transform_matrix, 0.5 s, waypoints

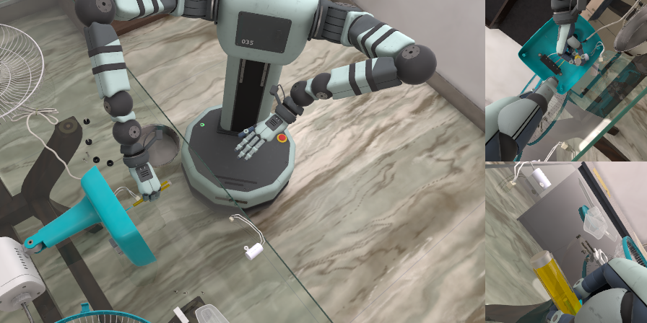R 572 -223 58, 12 0 -99, 77 64 9, 0, tips 13 36 103, 15 42 104, 5 39 52, -9 36 47. L 386 35 101, 23 -18 -96, -74 60 -29, 25, tips 47 -87 62, 23 -122 80, 4 -126 89, -15 -121 82. Camera 1059 -27 1133, -51 3 -86, -13 99 11
right matrix: -0.630 0.767 0.122 0.572 0.772 0.635 -0.003 -0.223 -0.080 0.092 -0.993 0.058; gripper: 0.000; thumb: 0.013 0.036 0.103; index: 0.015 0.042 0.104; middle: 0.005 0.039 0.052; ring: -0.009 0.036 0.047
left matrix: -0.632 -0.741 0.227 0.386 -0.775 0.604 -0.183 0.035 -0.002 -0.292 -0.956 0.101; gripper: 0.025; thumb: 0.047 -0.087 0.062; index: 0.023 -0.122 0.080; middle: 0.004 -0.126 0.089; ring: -0.015 -0.121 0.082

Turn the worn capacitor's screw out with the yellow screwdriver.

right matrix: -0.580 0.713 0.394 0.575 0.814 0.527 0.244 -0.222 -0.034 0.463 -0.886 0.057; thumb: 0.016 0.064 0.086; index: 0.019 0.016 0.087; middle: 0.005 0.038 0.052
left matrix: -0.631 -0.741 0.228 0.386 -0.775 0.604 -0.183 0.034 -0.002 -0.292 -0.956 0.101; thumb: 0.047 -0.087 0.063; middle: 0.004 -0.129 0.086
